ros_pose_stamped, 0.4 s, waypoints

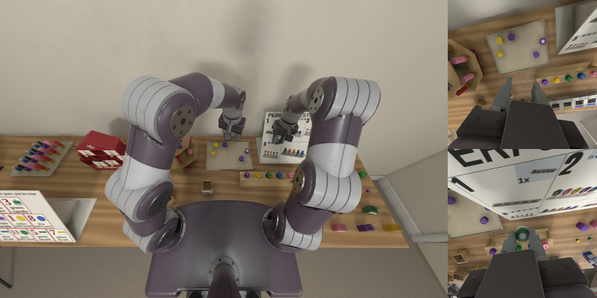R 449 -269 191, 0 0 -100, 2 -100 0, 29. L 416 -35 263, 7 -2 -100, -38 -92 -1, 43. Base. Head 0 57. Camera 13 -2 787, 54 0 -84, 0 -100 0
right_pose: {position: {x: 0.4490, y: -0.2693, z: 0.1906}, orientation: {x: -1.000, y: -0.009, z: -0.002, w: 0.002}}
right_gripper: {position: 0.0286}
left_pose: {position: {x: 0.4165, y: -0.0348, z: 0.2630}, orientation: {x: 0.980, y: -0.194, z: 0.038, w: 0.000}}
left_gripper: {position: 0.0431}
base: {forward: 0.0000, left: 0.0000, turn_left: 0.000}
head: {pan: -0.001, tilt: 0.994}

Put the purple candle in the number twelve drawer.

right_pose: {position: {x: 0.4494, y: -0.2714, z: 0.1891}, orientation: {x: -1.000, y: -0.006, z: -0.001, w: -0.001}}
right_gripper: {position: 0.0000}
left_pose: {position: {x: 0.4388, y: -0.1031, z: 0.1310}, orientation: {x: 0.965, y: -0.261, z: -0.001, w: -0.001}}
base: {forward: 0.0000, left: -0.0001, turn_left: 0.000}
